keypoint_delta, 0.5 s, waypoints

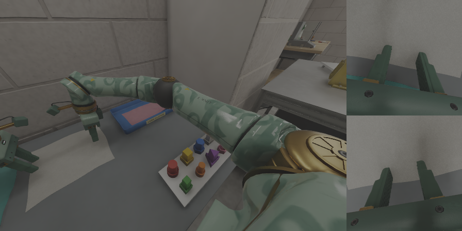R -330 368 320, -14 98 -13, -66 0 75, 38. L -472 370 197, 15 98 11, 65 -1 -76, 38. Base. Camera 417, 0 63 77, 100 0 0

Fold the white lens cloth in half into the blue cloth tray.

R498535498501500500501500500 L501534501500500500500500500 B500500500
